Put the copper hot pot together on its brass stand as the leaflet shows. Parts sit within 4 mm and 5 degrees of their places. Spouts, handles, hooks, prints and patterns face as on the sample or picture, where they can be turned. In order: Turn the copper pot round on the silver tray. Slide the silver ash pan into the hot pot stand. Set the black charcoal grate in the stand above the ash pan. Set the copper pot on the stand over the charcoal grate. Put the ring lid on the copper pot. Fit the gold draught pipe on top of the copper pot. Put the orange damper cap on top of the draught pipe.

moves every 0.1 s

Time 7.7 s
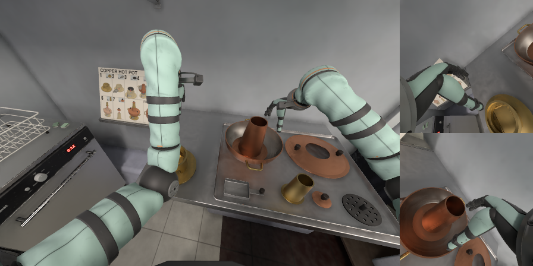C543 R567582356500600499496501600081t513490603i520589604m505590605e611571283 L484564353500600500500500400071t513502605i520418606m505418605e476581291 E500537

R481502528 Li500498500
R487501519501499500500
R493500509
hold
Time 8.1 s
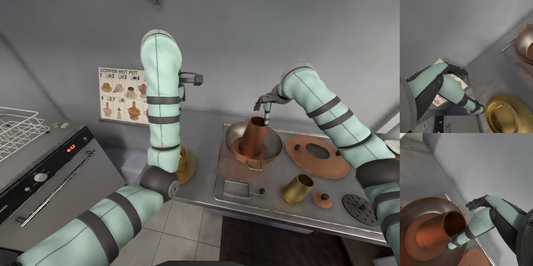C543 R561583365500600499495501600081t513490603i520589604m505590605e603571289 L484564353500600500500500400076t513505605i520416606m505417605e476581291 E500537

hold
hold
hold
hold
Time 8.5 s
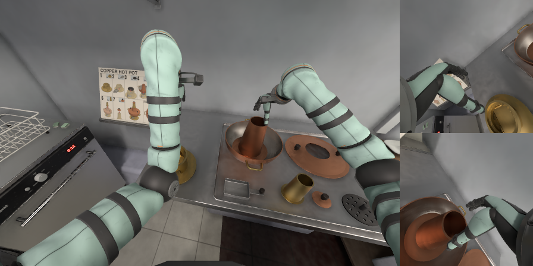C543 R561583365500600500495500600081t513490603i520589604m505590605e603572289 L484564353500600500500500400076t513505605i520416606m505417605e476581291 E500537

R498498499 L497498498
R497497498
L498497498
R499497498
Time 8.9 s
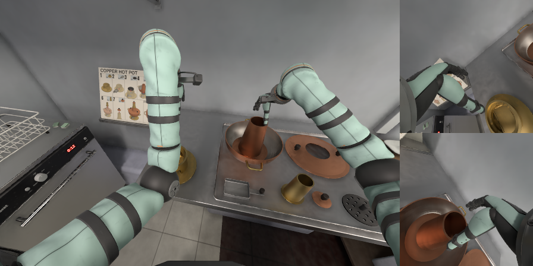C543 R561583365500600500495500600081t513490603i520589604m505590605e603572289 L483564353500600500500500400076t513505605i520416606m505417605e476581291 E500537

hold
hold
R499506499
R500515500
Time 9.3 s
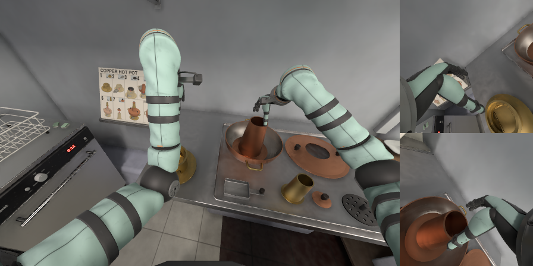C543 R561585365500600500495500600081t513490603i520589604m505590605e603572289 L483564353500600500500500400076t513505605i520416606m505417605e476581291 E500537

R500517500
R499516499
R499513498
R499508498
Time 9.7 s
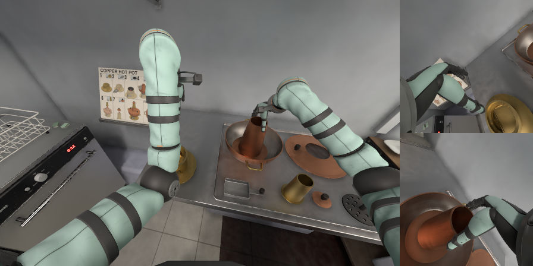C543 R561592365500600500495500600081t513490603i520589604m505590605e603576287 L483564353500600500500500400076t513505605i520416606m505417605e476581291 E500537

R498504499
hold
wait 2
Rt500504501i500492501m500495500
hold
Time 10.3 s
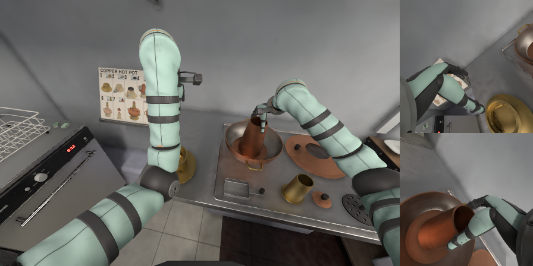C543 R561593365500600500495500600081t513490603i520587605m505589605e603577287 L483564353500600500500500400076t513505605i520416606m505417605e476581291 E500537

Rt500504501m500495500
Rt500507500i500495500m500495500
Rt500506500i500495500m500495500
Ri501500500m500495500
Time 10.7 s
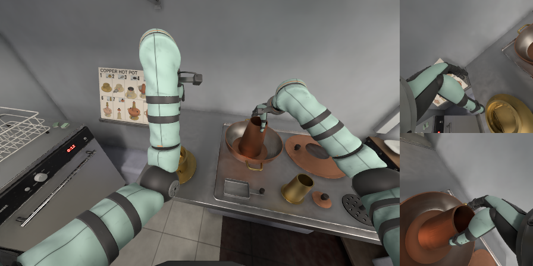C543 R561593365500600500495500600072t513496604i520580605m505581605e603577287 L483564353500600500500500400076t513505605i520416606m505417605e476581291 E500537

Rt500499500i500501500m500495500
Rt500504501i500498501m500499500
Rt500519501i499490501m500493500
Rt501535498i499482500m500485499
Rt502545493i499477499m500479497
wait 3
